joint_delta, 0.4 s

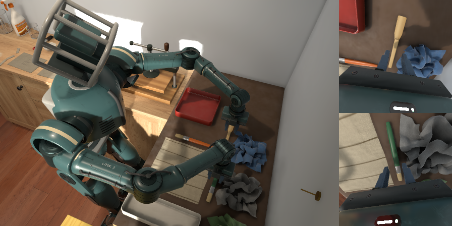R joints 86 5 -96 59 -90 83 -33, 550 -12 62, -1 -1 -100, 100 -6 -1, 36. L joints 85 38 -92 71 87 -84 -60, 567 259 66, 0 1 -100, 100 -5 0, 33. Torso joints 396. Base. Camera 529 -540 1017, -21 63 -75, 95 33 1

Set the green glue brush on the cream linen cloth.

R467491486477481464492495 L475486474474499544490500 B500500500
